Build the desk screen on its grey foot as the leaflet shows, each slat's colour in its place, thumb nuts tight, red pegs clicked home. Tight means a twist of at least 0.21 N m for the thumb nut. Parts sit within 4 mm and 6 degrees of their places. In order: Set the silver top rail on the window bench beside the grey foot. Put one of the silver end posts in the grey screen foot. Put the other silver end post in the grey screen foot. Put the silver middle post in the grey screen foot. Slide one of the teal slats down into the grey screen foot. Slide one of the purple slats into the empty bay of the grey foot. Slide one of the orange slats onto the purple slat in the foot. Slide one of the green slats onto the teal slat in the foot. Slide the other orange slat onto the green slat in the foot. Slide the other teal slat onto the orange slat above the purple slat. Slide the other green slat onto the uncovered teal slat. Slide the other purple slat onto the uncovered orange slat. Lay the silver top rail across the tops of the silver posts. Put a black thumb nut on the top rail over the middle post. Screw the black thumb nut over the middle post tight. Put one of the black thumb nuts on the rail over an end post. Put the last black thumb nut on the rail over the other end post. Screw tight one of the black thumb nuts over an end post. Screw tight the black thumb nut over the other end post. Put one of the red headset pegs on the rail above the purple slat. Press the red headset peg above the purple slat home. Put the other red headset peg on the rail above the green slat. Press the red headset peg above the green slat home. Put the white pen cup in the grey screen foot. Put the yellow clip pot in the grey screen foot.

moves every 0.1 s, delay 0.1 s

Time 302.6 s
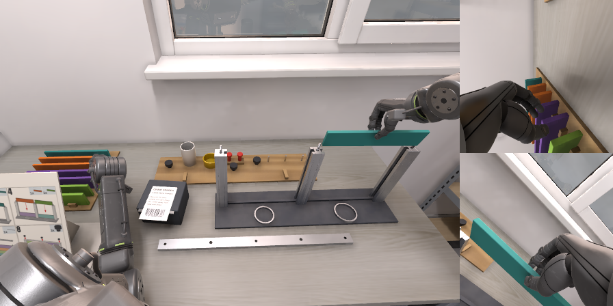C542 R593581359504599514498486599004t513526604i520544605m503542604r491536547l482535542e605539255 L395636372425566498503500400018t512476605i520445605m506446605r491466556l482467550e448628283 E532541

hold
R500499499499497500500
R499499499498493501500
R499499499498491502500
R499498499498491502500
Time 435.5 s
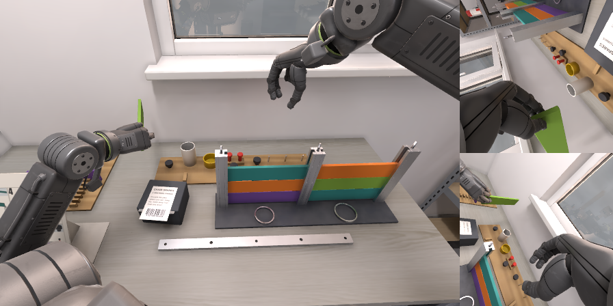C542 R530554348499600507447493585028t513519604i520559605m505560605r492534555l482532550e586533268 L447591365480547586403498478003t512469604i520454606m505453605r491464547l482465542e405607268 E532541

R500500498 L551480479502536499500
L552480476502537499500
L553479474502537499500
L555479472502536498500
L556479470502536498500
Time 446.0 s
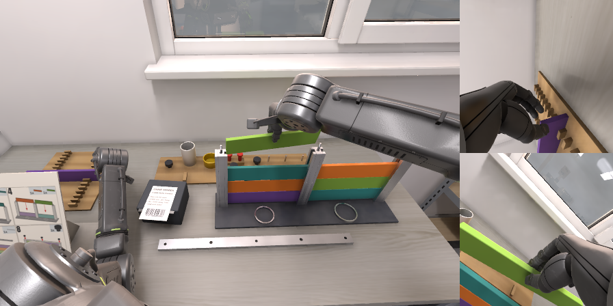C542 R531581356503598520500480598003t512528605i522543606m505546605r491536547l482535543e585541271 L394636381426567498503500400017t513475605i520446605m505446605r491466555l482468550e443624290 E532541

R500505498
R500505497
R501503494
R500502494
R499501495499501500500
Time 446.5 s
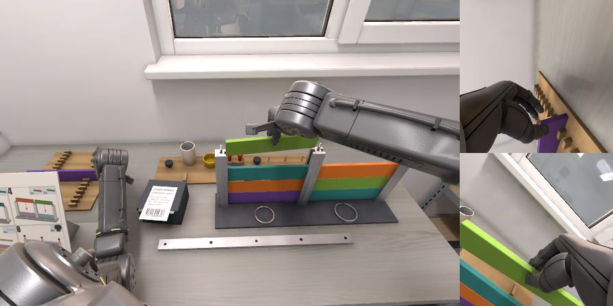C542 R531583355504598520499480598004t512528605i521544606m505546605r491536547l482535543e585542271 L394636381426567498503500400017t513475605i520446605m505446605r491466555l482468550e443624289 E532541

R497501499498500500500
R496501502497500500500
R496501503498500501500e493507505
R499503502498500502500e497510503
Re500512502
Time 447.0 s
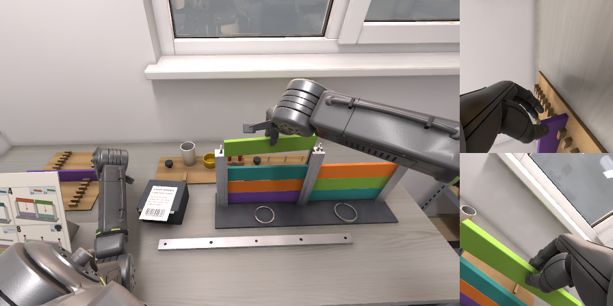C542 R529584356503598518500482598004t512528605i521544606m505546605r491536547l482535543e583543272 L394636381426567498503500400017t513475605i520446605m505446605r491466555l482468550e443624290 E532541

R501504498498500502500
R502504498497500501500
R502506500494501501500t506521492i496490496m500491495
R502507503491500500500
R502509506488500501500
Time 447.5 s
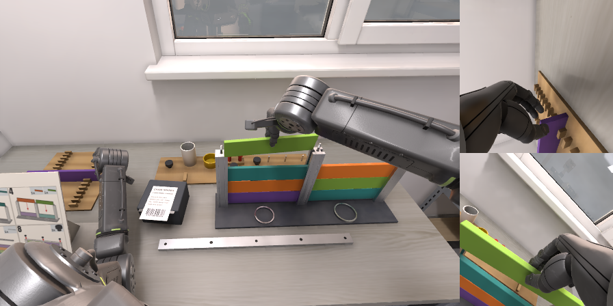C542 R530585356501599513500487599003t512529605i521544606m506546605r491536547l482535543e583546273 L394637382426567498503500400017t513475605i520446605m505446605r491466555l482468550e444624290 E532541

R502510507489500501500
hold
hold
hold
hold
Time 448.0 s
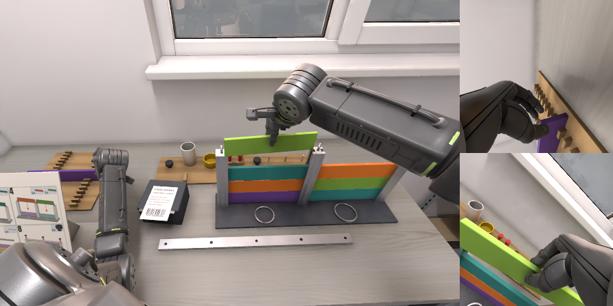C542 R530586358500600502500498600004t513529605i520544606m507546604r491536547l482535543e579546275 L394637382426567498503500400017t513475605i520446605m505446605r491466555l482468550e444624290 E532541

hold
R501499499
R501494499
R501489499
R501486498502500499500
R501487495507500498500
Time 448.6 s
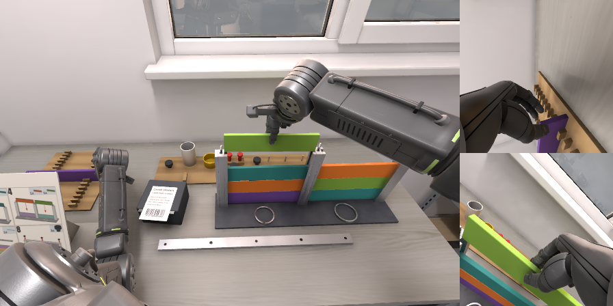C542 R530584357500600502501498600004t515529605i520545606m507545604r491536547l482535543e578546274 L394637381426567498503500400017t513475605i520446605m505446605r491466555l482468550e443624289 E532541

R501491492513500498500
R501495492515500498500t502521492
R502497492514499498500
hold
R500499496504500499500e503498498
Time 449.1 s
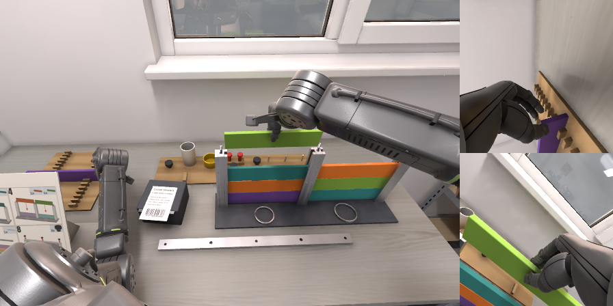C542 R530581356503598519500481598004t514529605i520545606m507545604r491536547l482535543e584544272 L394637381426567498503500400017t513475605i520446605m505446605r491466555l482468550e443624289 E532541

Rt502521492i498490497e499498500
R500499499501500500500
hold
hold
hold
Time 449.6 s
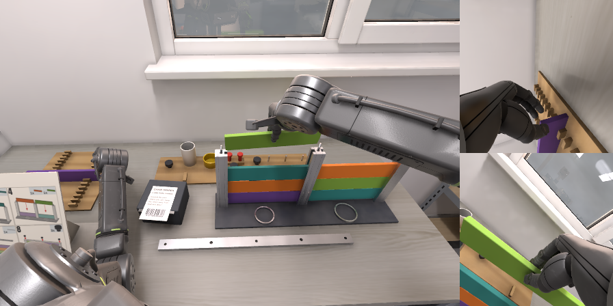C542 R531581356504598521500479598004t514528605i521544606m507545604r491536547l482535543e585543271 L394636381426567498503500400017t513475605i520446605m505446605r491466555l482468550e443624289 E532541

R500499498i498492497
R500500498
R501502499498502500500
R502504500497504500500t502522491i497494498
R502504500
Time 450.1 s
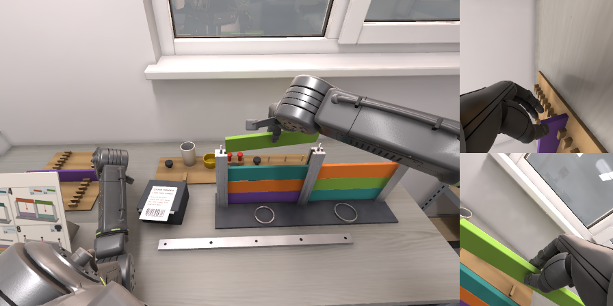C542 R531582356504598520501480598004t514528605i522543606m507545604r491536547l482535543e585544271 L394636381426567498503500400017t513475605i520446605m505446605r491466555l482468550e443624290 E532541

hold
hold
hold
R500499498501501500500
R500499499501502500500
hold
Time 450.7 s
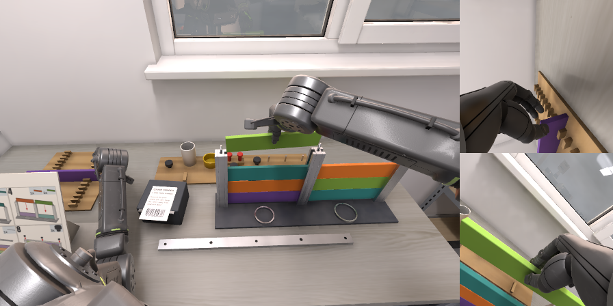C542 R531583356504598518503482598004t513528605i521544606m507545605r491536547l482535543e584544272 L394636381426567498503500400017t513475605i520446605m505446605r491466555l482468550e443624289 E532541

hold
R501501498500501500500
R501503498
R500505498
R500505498
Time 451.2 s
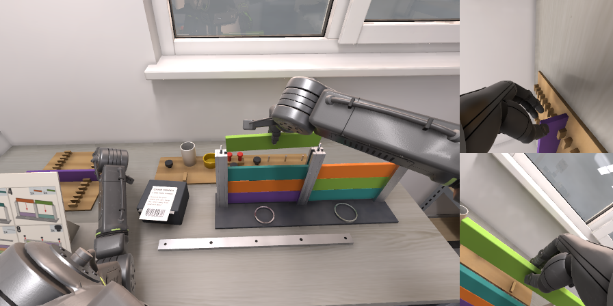C542 R531583356505598519505481598004t513528605i521544606m507545605r491536547l482535543e583544272 L394636381426567498503500400017t513475605i520446605m505446605r491466555l482468550e443624289 E532541

R500504496
R500502494
R500501494
R498501496498500500500
R497501500
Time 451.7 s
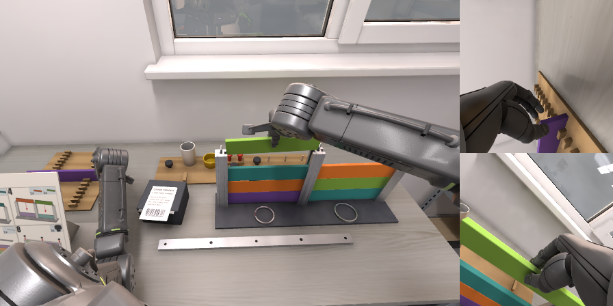C542 R531585355505598519505481598004t513528605i521544606m507545605r491536547l482535543e584545272 L394636381426567498503500400017t513475605i520446605m505446605r491466555l482468550e443624289 E532541

R496501502497500501500
R497502502498500502500
R500503501
R501502499499500502500
R501501497498500501500
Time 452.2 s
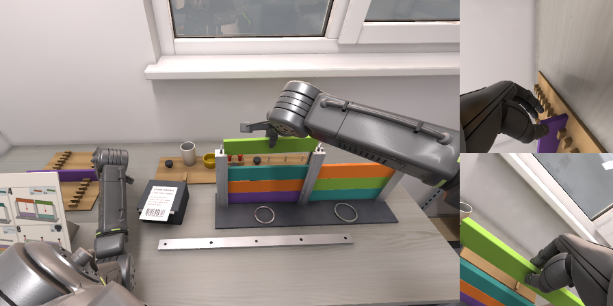C542 R530586356503599515506485599004t513528605i521544606m507545605r491536547l482535543e582546273 L394637381426567498503500400017t513475605i520446605m505446605r491466555l482468550e443624289 E532541

R501501498495500501500
R502503501493500501500
R502504504490500501500
R502505505488500501500
R501503504491500501500
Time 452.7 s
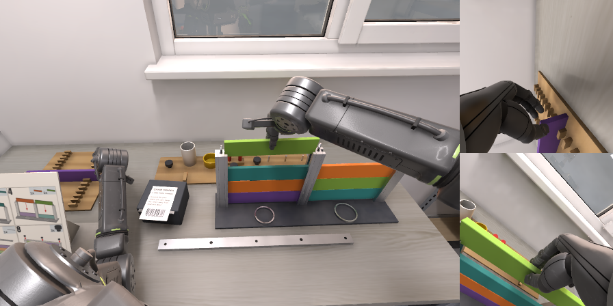C542 R530588357502600508506492600004t513529605i521544606m507546605r491536547l482535543e581547274 L394636381426567498503500400017t513475605i520446605m505446605r491466555l482468550e443624289 E532541

hold
hold
hold
hold
R501506498e499501501
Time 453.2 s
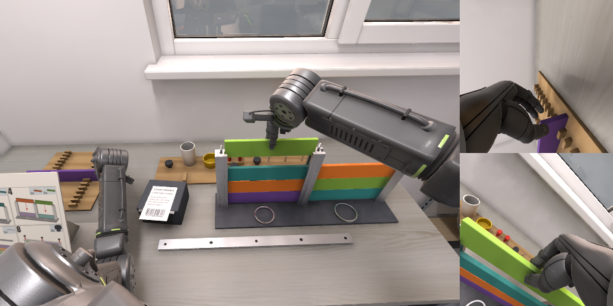C542 R531589358501600500506500600004t513528605i521544606m507545605r491536547l482535543e577547275 L394636381426567498503500400017t513475605i520446605m505446605r491466555l482468550e443624289 E532541

R500513498e500504500
R500520498501500500500
R500522498
R501521498
R501516498
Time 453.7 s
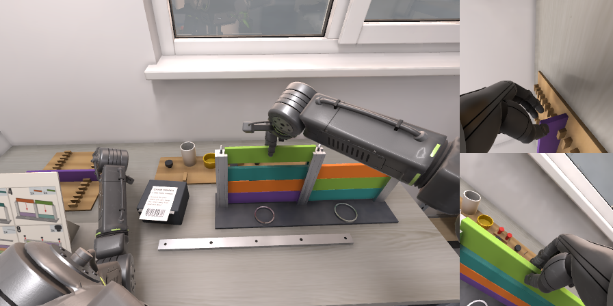C542 R531596358501600500506500600004t513528605i521544606m507545605r491536547l482535543e578549275 L394637381426567498503500400017t513475605i520446605m505446605r491466555l482468550e443624289 E532541

R500509498
hold
hold
hold
R501500498t502517494i499494498m498493497 L497502499
Rt501506498i500498499m499498499 L493504499
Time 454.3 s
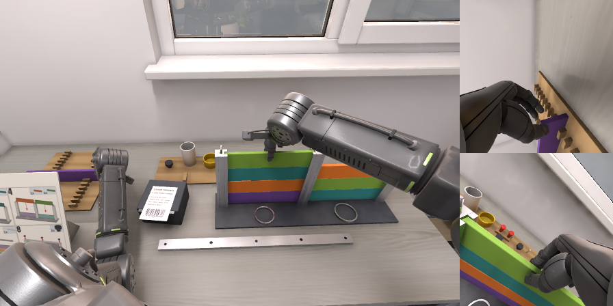C542 R530599357501600501506499600004t513528605i521544606m507546605r491536547l482535543e578552275 L394637381426567498503500400017t513475605i520446605m505446605r491466555l482468550e443624289 E532541

Rt500499500i500501500m500501500 L490507499
Rt500499500 L489507499
Rt500499500i499503501m501502500 L490508499
Rt500499500i500504501m501503500 L491506499500500501500
Rt500496499i500508500m500506500r500499501l500500501 L494504498
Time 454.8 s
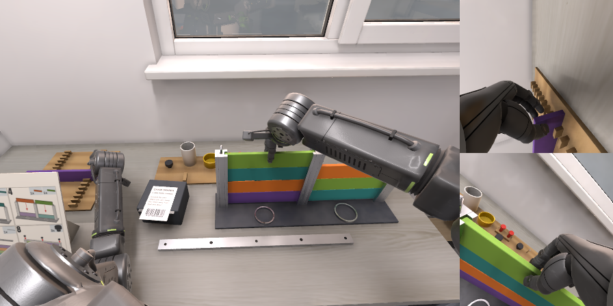C542 R531599357501600501506499600008t513525605i521545606m507547605r491536547l482535543e578552275 L390640382426567498503500400017t513475605i520446605m505446605r491466555l482468550e442624289 E532541

Rt500491499i499517499m500511500l500499503
Ri499513498m499510500r500498505 L499500499
Rt499496500r500499503l501498505
Rt499500500m499503500r500499503
Rr500499505l500500502
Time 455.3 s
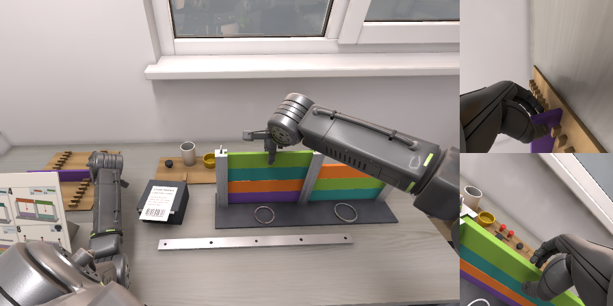C542 R531599357501600501506499600029t513518604i520560605m506559605r491534551l482533547e578552275 L389641382425566498503500400017t513475605i520446605m505446605r491466555l482468550e441624289 E532541

Rl500500502 Lt500495500i500504500m500505500
L500499498
Lt500495500m500505500
Lt500495500i500504500m500505500
L500499499t500495500i500504500m500505500
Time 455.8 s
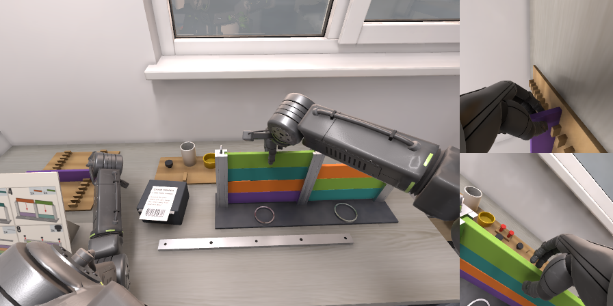C542 R531599357501600501506499600028t512519604i520560605m506559605r491533555l482533550e578552275 L389641381425566498503500400008t513471605i520450605m505451605r491466555l482468550e441624289 E532541

Lt499500500m500501500
Lt501491497i499503499m500504498
Lt503474488i498510495m499512493r500500498l500499499
Lt506462477i497517492m498518489l501500498
Lt506460473i497519490m498520487r500500498
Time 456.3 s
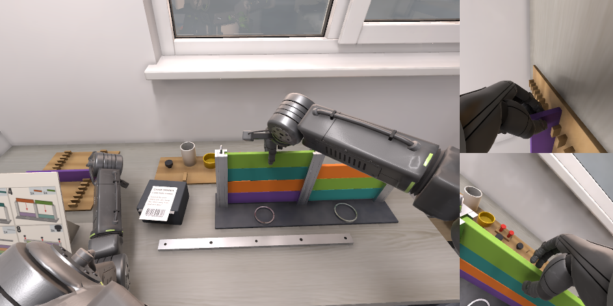C542 R531599357501600501506499600028t512519604i520560605m506559605r491533555l482533550e578552275 L389641382425566498503500400004t513469604i519452605m506453605r491466554l482467549e441624289 E532541

Lt506461474i498519490m498520487r500500498l501499498
Lr500500498l501500498
Lr500500498
L500499499t506462475r500500498l500500498
R500498499 L500498499
R500491499 L501494499r500500498l500500498
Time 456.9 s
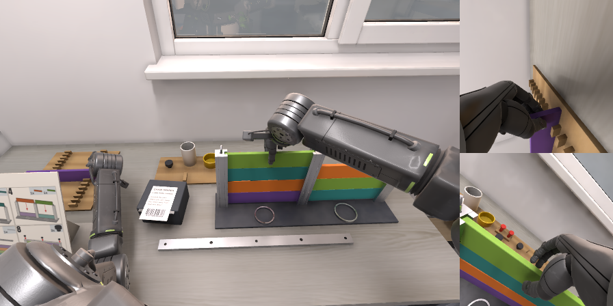C542 R531599357501600501506499600028t512519604i520560605m506559605r491533555l482533550e578552275 L389641382425566498503500400003t513468604i518453605m505453605r492466551l483467546e441624289 E532541

R500482499 L502489499500500502500
R500477499 L503484499r500499498l500499498
R500477499 L506481499500500504500
R500484498 L511479499500500505500
L517478499500500506500
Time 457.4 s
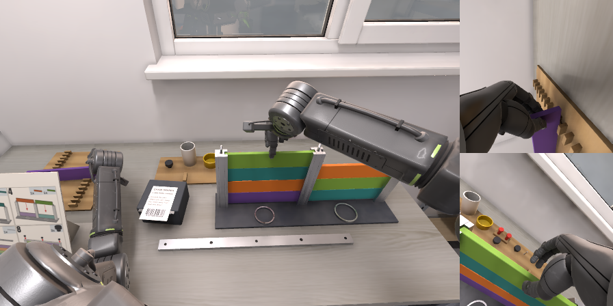C542 R531593358501600501506499600028t512519604i520560605m506559605r491533555l482533550e578549275 L389637382424565498503500400003t513468604i518453605m505453605r492465548l482466543e441623289 E532541

L521478499500500507500r500499499l500499500
L523478499500500507500
L521480500500500507500
L518483500500500506500
L511489500
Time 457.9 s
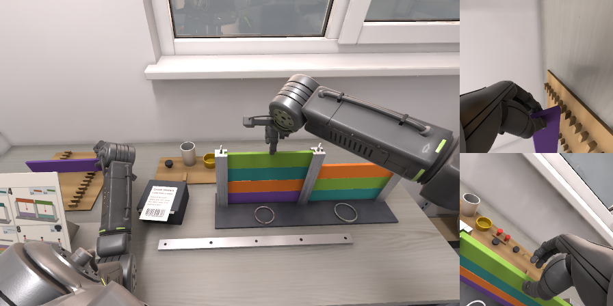C542 R530591358501600501506499600028t512519604i520560605m506559605r491533555l482533550e578548275 L397628382418558498502500400003t513468604i518452605m505453605r492464548l482465543e444624290 E532541

L506494499
hold
hold
R501499499
hold
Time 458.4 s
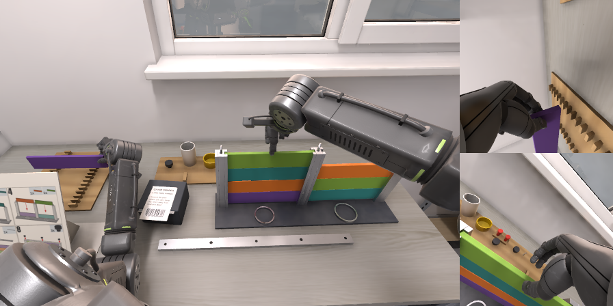C542 R530591358501600501506499600028t512519604i520560605m506559605r491533555l482533550e578548275 L400626382417555498502500400003t513468604i518452605m505453605r492464548l482465543e446624290 E532541

hold
R506493496501497499500 L503491499500501504500
R513486493502493497500 L506482500500503509500
R524474489503486495500e524484488 L514469501501505514500t504463475
R533466486503481492500e531481482 L522460501501508518500
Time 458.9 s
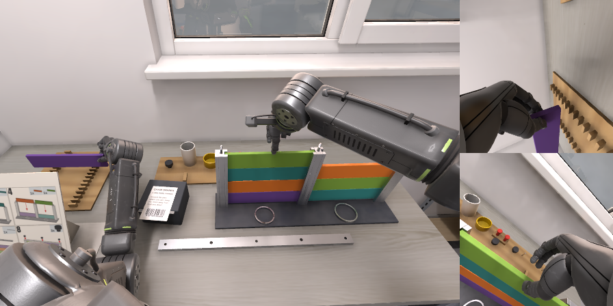C542 R532590357502600501503499600028t512519604i520560605m506559605r491533555l482533550e580548274 L401624382415552499501500400003t513468604i518452605m505453605r492464548l482465543e446624290 E532541

R541458484504477490500 L533453500501511521500
R545454482505475489500 L542451498502513522500
R547452481505473489500 L551452497502515521500
R548451481504473489500 L556456495503516518500
R548451481504472489500 L560460494503517516500
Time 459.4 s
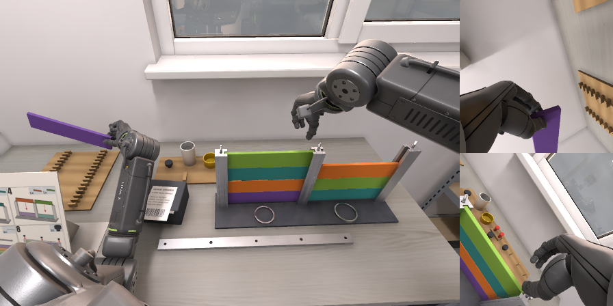C542 R548573351514599510471494596028t512519604i520560605m506559605r491533555l482533550e594540265 L414604383405527514486500401003t513467604i518452605m505452605r492464548l482465543e444625289 E532541

R548451481505472489500 L562463492504518514500
R548452480505472488500 L564466491504518513500
R548452480505473488500e517489479 L565468490504519511500
R548452481505473488500e513486480 L566471489504519509500
R546457483504474489500e508482483 L566473488504519508500
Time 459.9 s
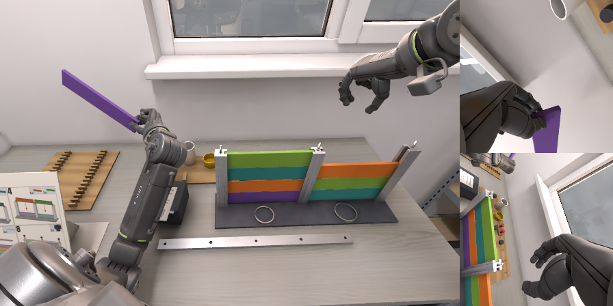C542 R568553344523594524435496576028t512519604i520560605m506559605r491533555l482533550e605536254 L440589381408506539461500408003t513467604i518452605m505452605r492464548l482465543e445625288 E532541

R541476490504479491500e506491490 L567475487504519507500
R533499499502485493500e504503495 L567477486504520506500
R522515505e503511500 L567479485504520505500
R513519507e501511503 L568480485503521504500
R505514504e500507504 L568482483503521503500
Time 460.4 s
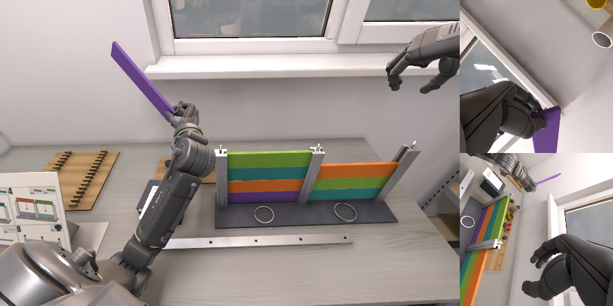C542 R584545342525590535416502555028t512519604i520560605m506559605r491533555l482533550e608534250 L468578377422495563437499422003t513467604i518452605m505452605r492464548l482465543e449626290 E532541

Re500504502 L568482482503521502500
R500502499501500500500 L567484481502522502500t504463476m499521486
L567485480502522501500
L568487479501523501500
L568488478500524500500
